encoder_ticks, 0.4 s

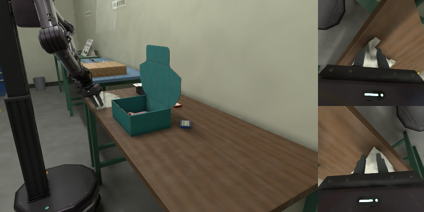R joints 2 43 -72 101 13 -54 19, 293 -141 32, 37 0 -93, -69 67 -28, 27. L joints 42 39 -117 101 -5 -57 60, 293 122 32, 37 0 -93, 76 57 30, 29. Torso joints 945. Base. Camera 22 -1385 446, 45 83 -33, 88 -48 0
2069,2543,1226,3200,2193,1434,2261,27,2528,2488,719,3192,1994,1395,2726,29,945,0,0,2048

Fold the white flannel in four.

2059,2577,1228,3253,2199,1417,2259,32,2539,2519,715,3244,1997,1371,2718,29,945,0,0,2048
